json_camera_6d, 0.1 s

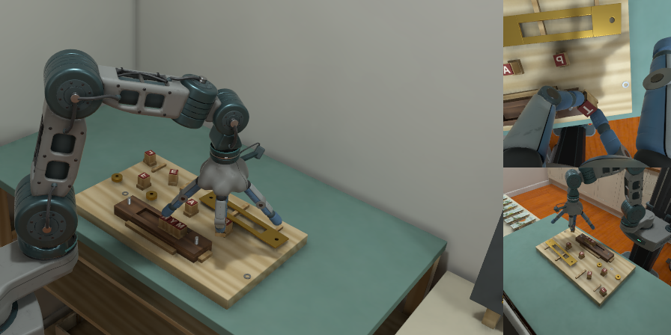R -64 110 1370, -7 83 55, -4 55 -83, 20, tips 0 -19 158, 118 0 144, 0 20 158, -116 0 145. Camera 956, 10 -84 -53
{"arm": {"position": [-0.064, 0.110, 1.370], "rotation": [0.997, 0.081, 0.003, -0.042, 0.553, -0.832], "gripper": 0.020, "thumb": [0.000, -0.019, 0.158], "index": [0.118, 0.000, 0.144], "middle": [0.000, 0.020, 0.158], "ring": [-0.116, 0.000, 0.145]}}

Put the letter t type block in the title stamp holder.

{"arm": {"position": [-0.091, 0.099, 1.379], "rotation": [0.905, -0.196, 0.379, 0.422, 0.541, -0.728], "gripper": 0.005, "thumb": [0.000, -0.017, 0.157], "index": [0.119, 0.000, 0.143], "middle": [0.000, 0.016, 0.156], "ring": [-0.116, 0.000, 0.145]}}
